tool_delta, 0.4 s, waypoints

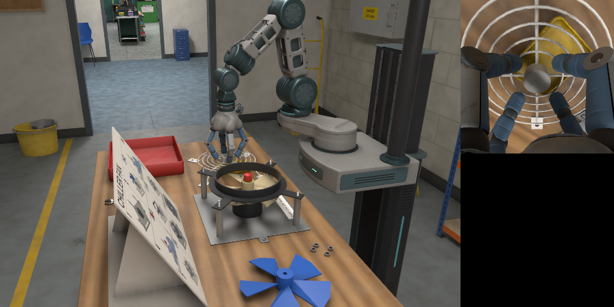R -16 537 1300, 0 100 0, 25 0 -97, 56, tips 0 -38 157, 37 0 157, 0 37 157, -37 0 157. Base. Camera 597, 0 38 92, 100 1 0

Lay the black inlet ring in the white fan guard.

R497551440500500500501t500499500i500500500m500500500r500500500 B500500501
